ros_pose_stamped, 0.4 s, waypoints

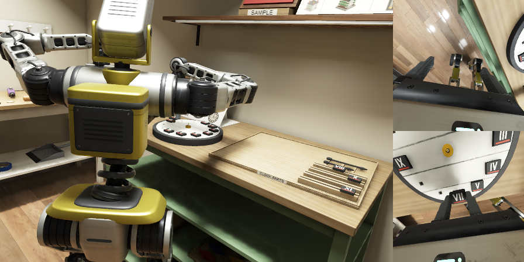R 411 -125 100, -4 3 -100, -67 -74 0, 35. L 360 162 171, 0 0 -100, 0 -100 0, 110. Base. Camera -744 -204 388, 96 -2 -29, 1 -100 8
right_pose: {position: {x: 0.4111, y: -0.1254, z: 0.1001}, orientation: {x: -0.932, y: 0.361, z: 0.026, w: 0.008}}
right_gripper: {position: 0.0348}
left_pose: {position: {x: 0.3596, y: 0.1623, z: 0.1707}, orientation: {x: -1.000, y: -0.001, z: 0.000, w: 0.000}}
left_gripper: {position: 0.1100}
base: {forward: 0.0000, left: 0.0000, turn_left: 0.000}

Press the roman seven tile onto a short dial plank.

right_pose: {position: {x: 0.4455, y: -0.0760, z: 0.0809}, orientation: {x: -0.932, y: 0.363, z: 0.023, w: 0.009}}
right_gripper: {position: 0.0250}
left_pose: {position: {x: 0.3600, y: 0.1624, z: 0.1711}, orientation: {x: -1.000, y: -0.001, z: 0.000, w: 0.000}}
